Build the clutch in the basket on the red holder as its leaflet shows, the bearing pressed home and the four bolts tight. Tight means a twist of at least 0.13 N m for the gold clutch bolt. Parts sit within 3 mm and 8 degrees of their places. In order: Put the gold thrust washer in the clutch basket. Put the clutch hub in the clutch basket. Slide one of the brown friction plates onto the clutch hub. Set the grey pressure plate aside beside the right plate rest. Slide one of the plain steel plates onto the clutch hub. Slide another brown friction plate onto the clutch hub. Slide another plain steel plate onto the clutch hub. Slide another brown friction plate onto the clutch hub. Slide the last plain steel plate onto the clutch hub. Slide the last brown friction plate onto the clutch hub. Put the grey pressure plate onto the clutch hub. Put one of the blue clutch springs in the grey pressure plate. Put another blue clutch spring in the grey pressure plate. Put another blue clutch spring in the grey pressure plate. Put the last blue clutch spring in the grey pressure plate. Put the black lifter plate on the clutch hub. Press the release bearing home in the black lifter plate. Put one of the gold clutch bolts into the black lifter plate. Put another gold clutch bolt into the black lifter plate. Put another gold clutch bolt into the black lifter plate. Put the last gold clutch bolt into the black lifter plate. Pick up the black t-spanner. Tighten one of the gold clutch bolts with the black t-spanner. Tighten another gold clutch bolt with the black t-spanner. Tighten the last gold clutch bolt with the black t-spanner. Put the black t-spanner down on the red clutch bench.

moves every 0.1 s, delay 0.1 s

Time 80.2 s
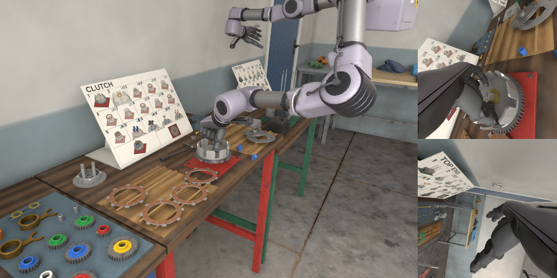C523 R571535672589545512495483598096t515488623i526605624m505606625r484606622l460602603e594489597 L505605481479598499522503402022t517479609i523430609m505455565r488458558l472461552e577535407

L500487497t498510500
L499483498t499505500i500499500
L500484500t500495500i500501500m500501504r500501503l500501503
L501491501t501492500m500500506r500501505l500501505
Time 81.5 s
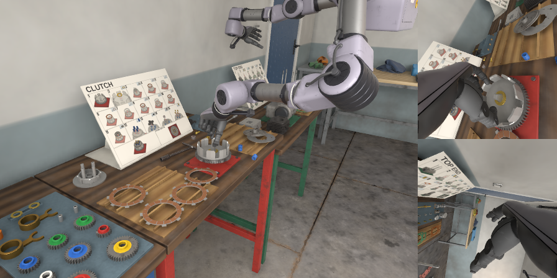C523 R571535672589545512495484599096t515488623i526605624m505606625r484606622l460602603e594489597 L505598481479598498521503402044t515491620i524412623m505452598r489460566l473462559e574530402

Lm500464508
Lt500511498m500481501
Lt500512497i500499500
Lt499514496m500496500
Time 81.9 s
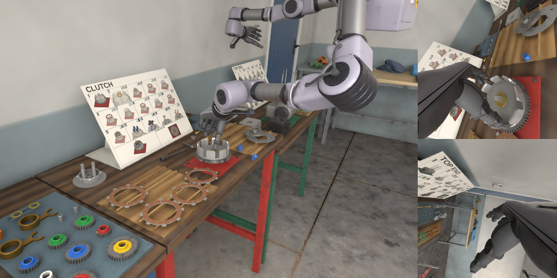C523 R571535672589545512495483598096t515488623i526605624m505606625r484606622l460602603e594489597 L505598481479598499521503402093t516503625i526395624m505397625r489460566l473462559e574530403

L500500497t499504498i499506501m500503499
L500495497t499499499i499509501m500507500
L500488498t500495501m500509500
L500485500t500495501i500505500m500506500
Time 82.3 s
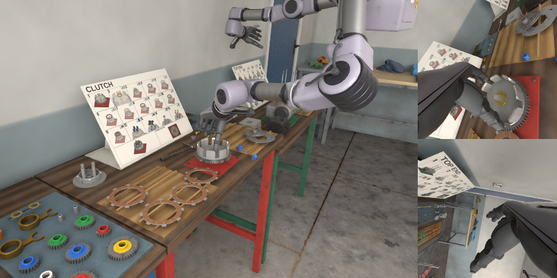C523 R571535672589545512495484599096t515488623i526605624m505606625r484606622l460602603e594490597 L505597481479598498521503402095t515509623i525400625m505398625r489460566l473462559e573529402

L500487500i500504500m500505500
L500493500m500504500
Lt500503499i500501500m500501500
Lt500498500i500504500m500503500r500500499l500500499
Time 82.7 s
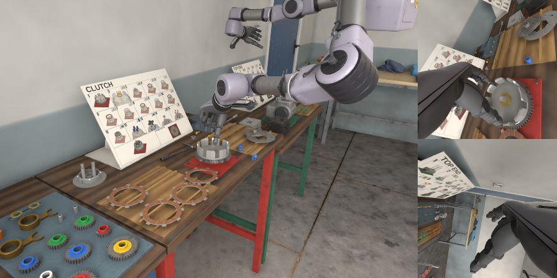C523 R571535672589545512495484599096t515488623i526605624m505606625r484606622l460602603e594489597 L505592480479598498521503402082t515503625i525406625m505405625r489460566l473462559e570524398

Lt500500499i500501500m500501500r500500501l500500501
Lt500496500r500500501
Ll500500501 B501503500
Lt500496501i500502500m500502500r500500499l500500499 B502513500
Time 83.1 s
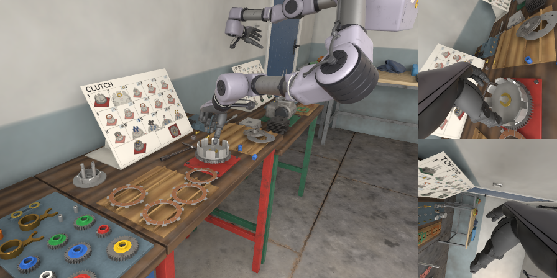C523 R571535672589545512495484599096t515488623i526605624m505606625r484606622l460602603e594489597 L505592481479598498521503402080t515502625i525408625m505407625r489460567l473462560e570524398

Lt500499500i500499500m500499500r500500499l500500499 B504527500
Li500499500m500499500 B507540500
Lm500499500 B509550500
B509557500
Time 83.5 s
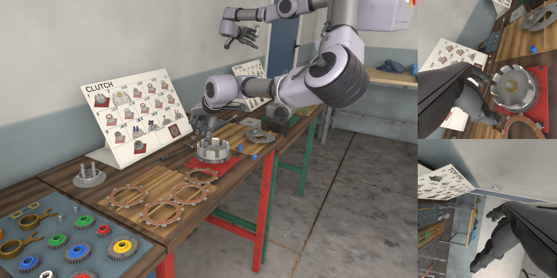C523 R561535664589545512495484599096t515488623i526605624m505606625r484606622l460602603e586489591 L495592472479598498521503402078t515500625i525407625m505407625r489460566l473462559e562524392

B510560500
B510557500
B508548499
B506537499
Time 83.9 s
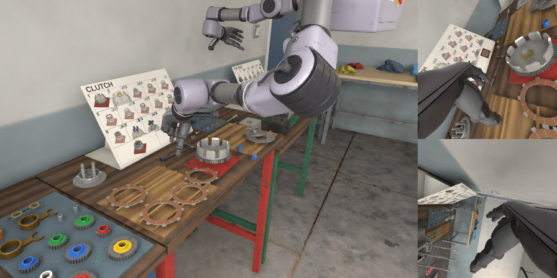C523 R541535647589545512495484599096t515488623i526605624m505606625r484606622l460602603e567489574 L475592456479598498521503402079t515500625i525407625m505407625r489460566l473462559e543524376

B504526500
B502512500
hold
hold
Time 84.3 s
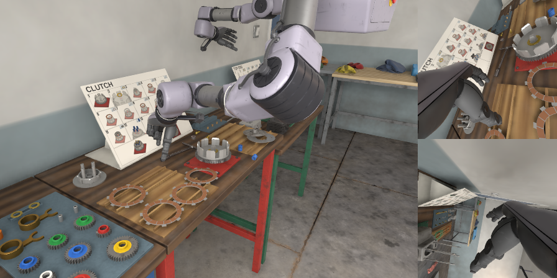C523 R534535641589545512495484599096t515488623i526605624m505606625r484606622l460602603e558489567 L468592450479598498521503402079t515500625i525407625m505407625r489460566l473462559e533524368

hold
hold
hold
hold
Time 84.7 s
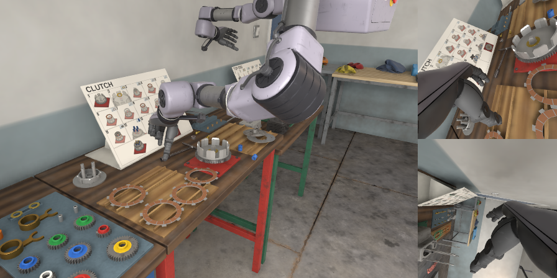C523 R535535642589545512495484599096t515488623i526605624m505606625r484606622l460602603e558489567 L469592451479598498521503402079t515500625i525407625m505407625r489460566l473462559e533524368

hold
L489500500500497499500
L476501500500493498500
L463502500501490497500
L455502500501488495500
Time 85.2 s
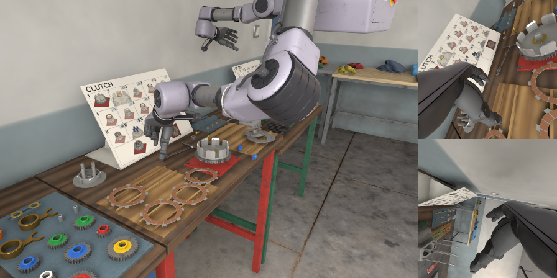C523 R535535642589545512495484599096t515488623i526605624m505606625r484606622l460602603e558489567 L464592451480598497526503403079t515500625i525407625m505407625r489460566l473462559e531525370

L449502499501486495500
L446502499501485495500
L448502499501485496500
L447502499502485496500
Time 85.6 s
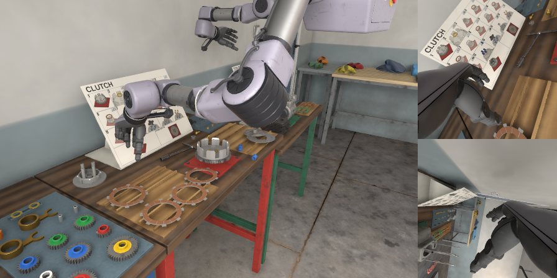C523 R535535642589545512495484599096t515488623i526605624m505606625r484606622l460602603e558489567 L443594450489599496545502411079t515500625i525407625m505407625r489460566l473462559e521531380

L447503499502485496500
L446503499502485496500
L451506500502486497500
L458510499501488498500
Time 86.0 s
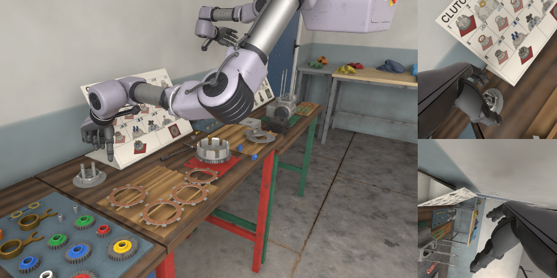C523 R535535642589545512495484599096t515488623i526605624m505606625r484606622l460602603e558489567 L420595450497600498563501423079t515500625i525407625m505407625r489460566l473462559e509535397

L474516499500493499500
L488517500500497500500
L498512500
hold
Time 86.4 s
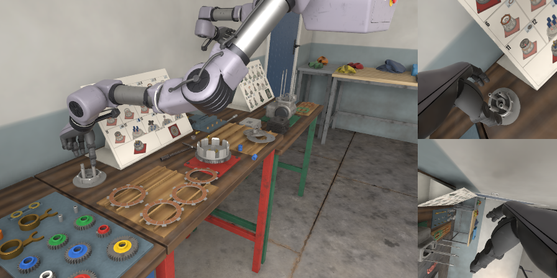C523 R535535642589545512495483599096t515488623i526605624m505606625r484606622l460602603e558489567 L408600450500600500572500430079t515500625i525407625m505407625r489460566l473462559e501535410

L500501499
hold
hold
hold
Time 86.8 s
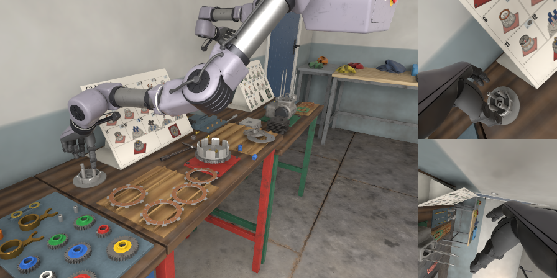C523 R535535642589545512495484599096t515488623i526605624m505606625r484606622l460602603e558489567 L408602450500600500572500431079t515500625i525407625m505407625r489460566l473462559e501536411

L500508500
L500516500500499500500
L501521501
L501521501
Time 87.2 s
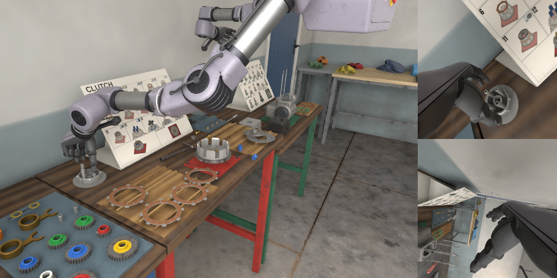C523 R535535642589545512495484599096t515488623i526605624m505606625r484606622l460602603e558489567 L408606450500600500573500431079t515500625i525407625m505407625r489460566l473462559e501536413

L500517500500500500500
L500514500
L500510500
L500506500
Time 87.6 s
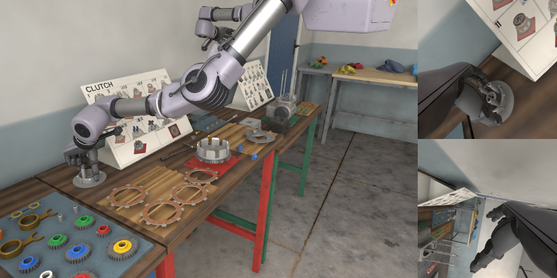C523 R535535642589545512495484599096t515488623i526605624m505606625r484606622l460602603e558489567 L409613450500600500573500431079t515500625i525407625m505407625r489460566l473462559e500537418

hold
hold
Lt500499500i500502500m500502500
Lt500496500i499505500m500505500
Li499505500m500505500
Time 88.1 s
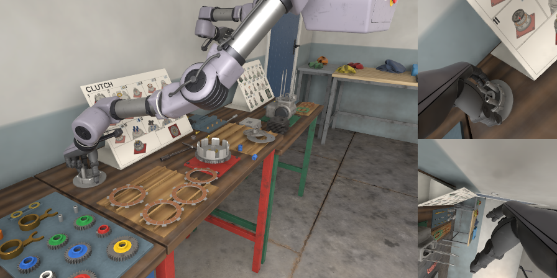C523 R535535642589545512495484599096t515488623i526605624m505606625r484606622l460602603e558489567 L409614450500600500573500431077t515500625i525408625m505408625r489460566l473462559e499536419

Lt500496500i499505500m500505500
Lt500496500i499505500m500505500
Lt500496500i499505500m500505500
Lt500496500i500505500m500505500
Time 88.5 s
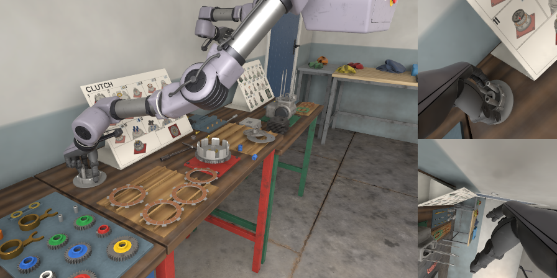C523 R535535642589545512495484599096t515488623i526605624m505606625r484606622l460602603e558489567 L409614450500600500573500431066t515495625i524414625m505414625r489460566l473462559e499536419

Li500502500m500501500
Lt500489500i500505500m500504499r500500498l500500498
Lt501480499i499508500m500508499r500500497
Lt501479499i499509500m500509499r500500497l500500497
Lt501479498i499511499m500511498r500500497
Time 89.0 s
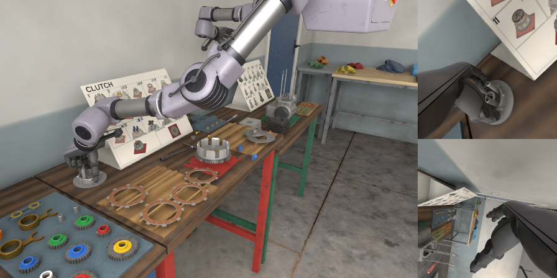C523 R535535642589545512495484599096t515488623i526605624m505606625r484606622l460602603e558489567 L409614450500600500573500431062t515493625i524416625m505415625r489460563l473462557e499536419

Lt501479498r500500497l500500498
Lm500512498r500500497l500500498
Lr500499497l500500498
L500499500
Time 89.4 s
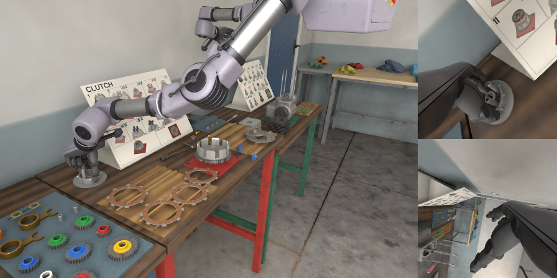C523 R535535642589545512495484599096t515488623i526605624m505606625r484606622l460602603e558489567 L409614450500600500573500431061t515492625i524418625m505415625r489460560l473462555e499536419

L500495500r500499498l500499498
L500489500
L499479499r500499498l500499498
L500470499
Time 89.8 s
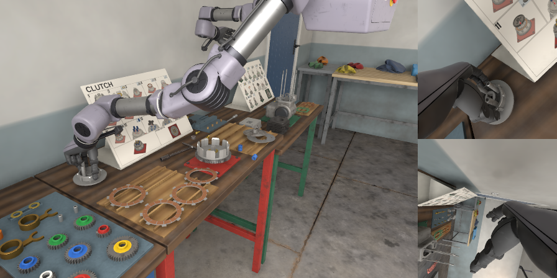C523 R535535642589545512495484599096t515488623i526605624m505606625r484606622l460602603e558489567 L409611450500600500573500431061t515492625i524418625m505415625r488459557l473461552e500537417

L505465501500502500500
L513466504500504500500t502479498r500499499l500499499
L531476510500509500500
L547488515501513499500
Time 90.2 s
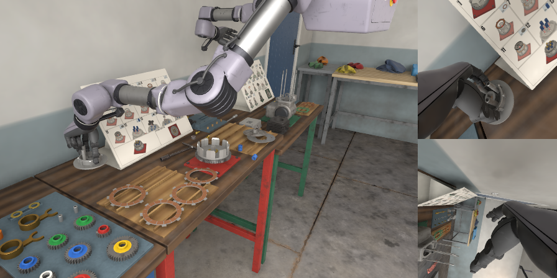C523 R535535642589545512495484599096t515488623i526605624m505606625r484606622l460602603e558489567 L413597451499600499570500428061t515492625i524418625m505415625r488457556l472461551e503536407

L555495517501515499500
L555495518501516499500
L555495519500516499500
L555495518500515499500
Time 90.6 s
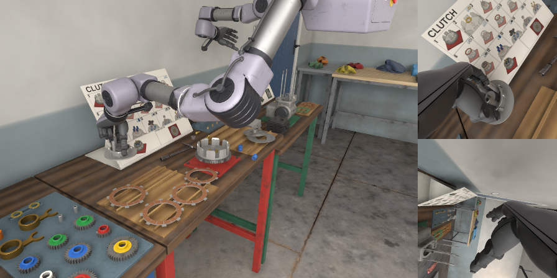C523 R535535642589545512495484599096t515488623i526605624m505606625r484606622l460602603e558489567 L436594458499600500552500415061t515492625i524418625m505415625r488457555l472460551e514537395

L556496518501516499500
L556496518501516499500
L555495518500516499500
L556495518500516499500
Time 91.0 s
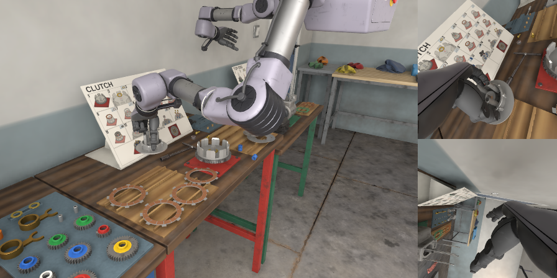C523 R535535642589545512495484599096t515488623i526605624m505606625r484606622l460602603e558489567 L460592466499600500531500405061t515492625i524418625m505415625r488457555l472460551e525539389

L555495518500516499500
L555495518500516499500
L555495519501516499500
L554496518501515499500
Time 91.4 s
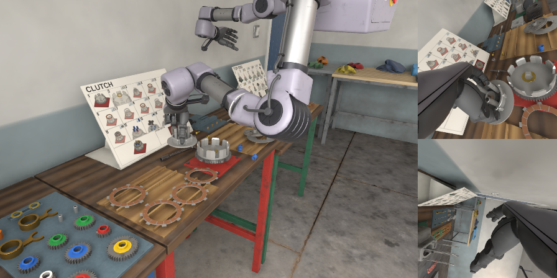C523 R535535642589545512495484599096t515488623i526605624m505606625r484606622l460602603e558490567 L483590473499600500509500400061t515492625i524418625m505415625r488457555l472460551e539545393

L553498518500515499500
L548502516500514499500
L532510512500509499500
L515516506500505499500
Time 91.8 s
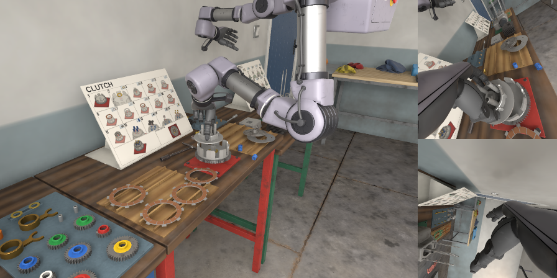C523 R535535642589545512495484599096t515488623i526605624m505606625r484606622l460602603e558489567 L504590480500600500488500401061t515492625i524418625m505415625r488457555l472460551e560551407

L504512501
L501504500
hold
hold
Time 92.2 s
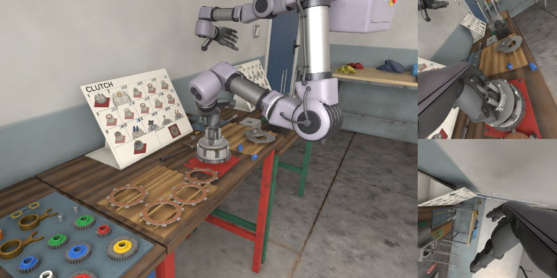C523 R535535642589545512495484599096t515488623i526605624m505606625r484606622l460602603e558489567 L506594481500600500486500401061t515492625i524418625m505415625r488457555l472460551e565552411

hold
L500500501
L501501501499499501500
L501502501
L501503501
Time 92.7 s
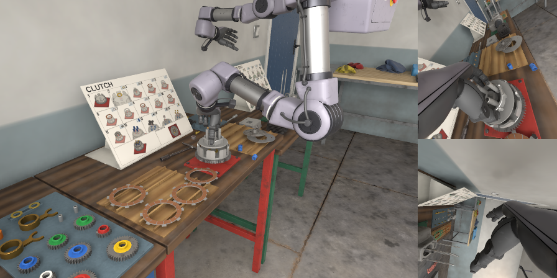C523 R535535642589545512495484599096t515488623i526605624m505606625r484606622l460602603e558489567 L506594481500600500486500401061t515492625i524418625m505415625r488457555l472460551e566552412

L500504500
L499504500
L500504500
L500504500
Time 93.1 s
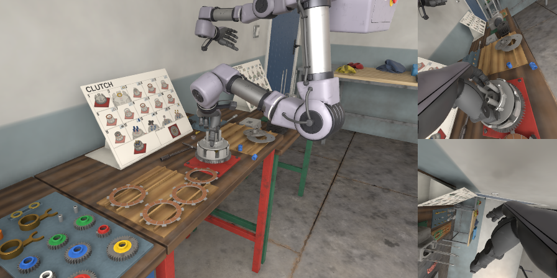C523 R535535642589545512495484599096t515488623i526605624m505606625r484606622l460602603e558489567 L507596481499600499487499401061t515492625i524418625m505415625r488457555l472460551e567552413

L500505500
L500505500
L500504500
L500504500
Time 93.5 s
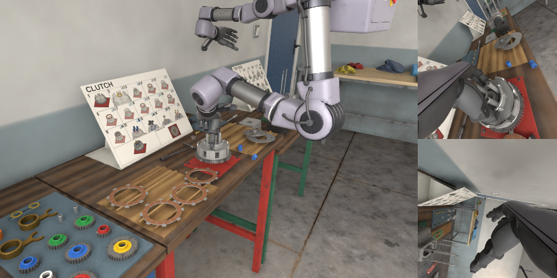C523 R535535642589545512495484599096t515488623i526605624m505606625r484606622l460602603e558489567 L507598481500600499487499401061t515492625i524418625m505415625r488457555l472460551e567552413

L500505500
L500504500
L500502500
hold
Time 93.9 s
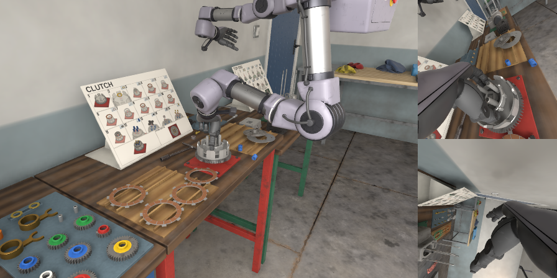C523 R535535642589545512495484599096t515488623i526605624m505606625r484606622l460602603e558489567 L507600481499600499487499401061t515492625i524418625m505415625r488457555l472460551e567552413

hold
L500500500t501489500i500504500m500506500
Lt500501500i500501500m500501500
Li500499500m500499500
hold
Lt500499500i500499500m500498500
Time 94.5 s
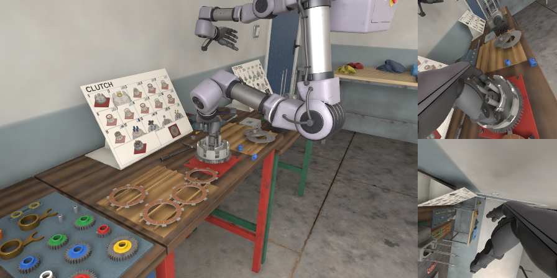C523 R535535642589545512495484599096t515488623i526605624m505606625r484606622l460602603e558489567 L507600481499600500487499401064t515495625i524417625m505415625r488457555l472460551e567552413

Lt500501500i500498500m500498500
Lm500497500
hold
Lt500499500m500497500
Lm500497500
hold
L500496500m500497500
L500488500m500496500
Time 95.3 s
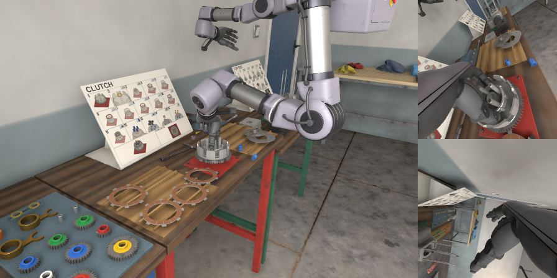C523 R535535642589545512495484599096t515488623i526605624m505606625r484606622l460602603e558489567 L507600481499600499487499401066t515494625i524415625m505413625r488457555l472460551e567552413

L500482500i500499500m500499500r500501502l500501502
L499480500i500497500m500501500r500501505l500501504
L500485500r500501505l500501504
Lr500501505l500501505
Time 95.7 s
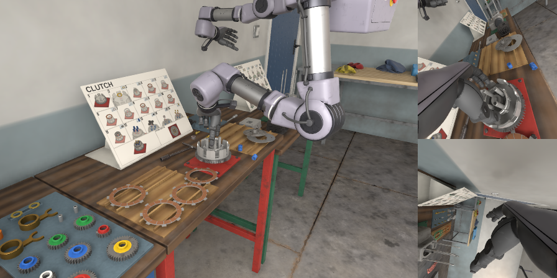C523 R535535642589545512495484599096t515488623i526605624m505606625r484606622l460602603e558489567 L506594481499600499487499401067t515494625i524414625m505411625r488458558l473461553e566552412

Lm500501500r500501505l500501504
Lr500501505l500501504
hold
Lt500501500i500499500m500501500
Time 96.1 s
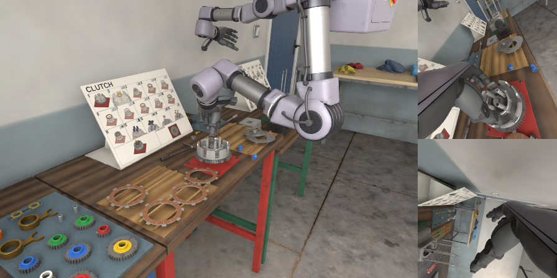C523 R535535642589545512495484599096t515488623i526605624m505606625r484606622l460602603e558489567 L507592481499600499487499401067t515494625i524412625m505412625r489459564l473462558e566552413

Lt500504500i501495501m500513496
Lt500511500i501489501m500534480
Lt500515499i501486499m500539462
Lt500513498i501489498m500528460
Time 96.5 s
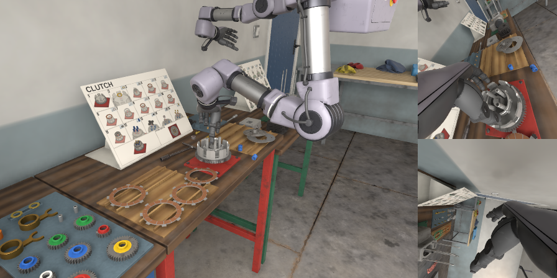C523 R535535642589545512495484599096t515488623i526605624m505606625r484606622l460602603e558489567 L507592481499600499487499401067t515499625i525406626m505429619r489460566l473463559e566552413

Lm500511474
hold
Lm500501494
Lm500500495
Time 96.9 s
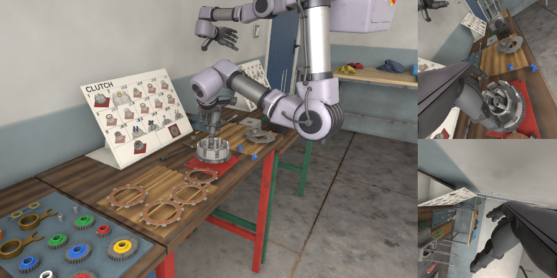C523 R535535642589545512495484599096t515488623i526605624m505606625r484606622l460602603e558489567 L507592481499600499487499401071t515511623i526395624m505457579r489460566l473463559e566552413

Lt500498501i499503501
L500496500t500490501i499507501
L500489500t500487501i499510501
L499485500t500487499i499510500
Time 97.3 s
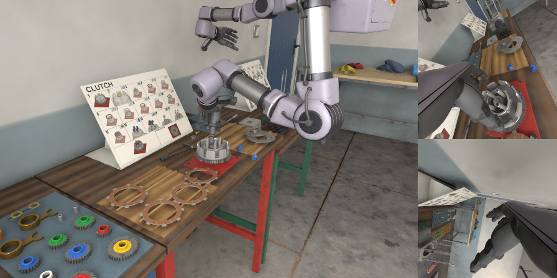C523 R535535642589545512495484599096t515488623i526605624m505606625r484606622l460602603e558489567 L507592481499600499487499401067t515509624i526398625m505457574r489460566l473463559e566552413

L499486500t500489493i499510498
L500490500t500489489i499510493
Lt500490486i499510489
Lt500490491i499509487
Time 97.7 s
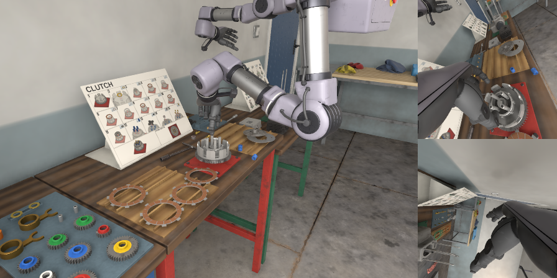C523 R535535642589545512495484599096t515488623i526605624m505606625r484606622l460602603e558489567 L506586481499600499487499401042t515491618i524413623m505457574r489460566l473463559e565552412

Lt500490495i499509491
Lt500489498i499509495
Lt500494499i499510498 B500499500
Lt500497500i499505500 B498492507
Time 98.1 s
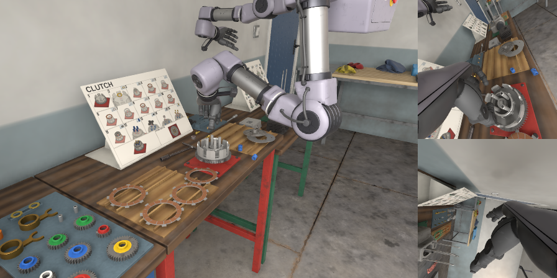C523 R535535642589545512495484599096t515488623i526605624m505606625r484606622l460602603e558489567 L506586481499600499487499401023t515478609i523426610m505457574r489460566l473463559e565552413

Li499505500 B495479519
B492464533
Lt501499500 B490455540
Lt500498500i500501500 B490454540
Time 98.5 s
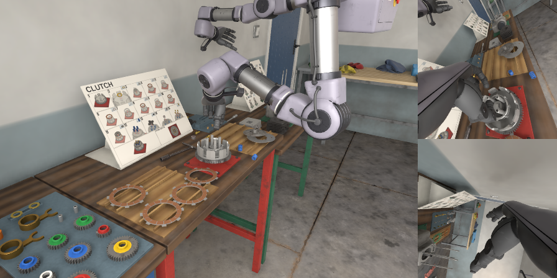C523 R532535643588545516490484598096t515488623i526605624m505606625r484606622l460602603e560490570 L512586481499600499492499400016t515475609i523433610m505457574r489460566l473463559e574552416

Lt500500499i500503499 B492463533
Lt500501500i500501500 B495478520
Lt500501500
Lt501495499i500503499m500500499r500500499l500500499
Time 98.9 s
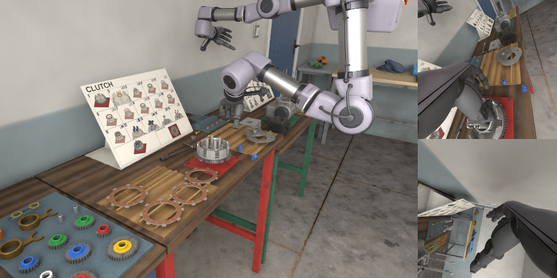C523 R529535647586544525480483597096t515488623i526605624m505606625r484606622l460602603e563490576 L525586484500600500502500400014t515474608i522436609m505457574r489460566l473463559e593552424

Lt500498500i500499500m500500501r500501500l500499500
Lm500500501
Lr500500501l500500501
hold
